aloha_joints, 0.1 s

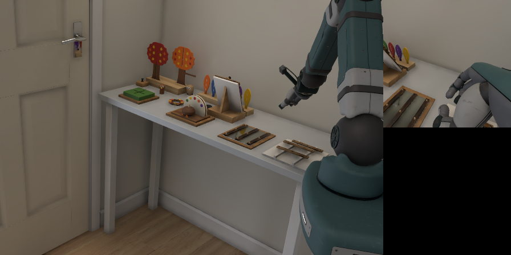R joints 83 33 110 -11 47, 174 -616 167, 48 -26 -84, -48 -88 0, 7, tips 18 31 106, 18 63 108, 6 43 74. Torso joints 606. Base. Camera 302 902 681, 11 -92 -39, -98 -16 9
[1.444, 0.576, 1.919, -0.191, 0.824, 0.07, 0.018, 0.031, 0.106, 0.018, 0.063, 0.108, 0.006, 0.043, 0.074, 0.606, 0.000, 0.000, 0.000]

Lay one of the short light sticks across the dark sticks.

[1.445, 0.578, 1.916, -0.190, 0.822, 0.08, 0.018, 0.031, 0.106, 0.017, 0.063, 0.108, 0.006, 0.043, 0.074, 0.606, -0.017, 0.000, 0.015]
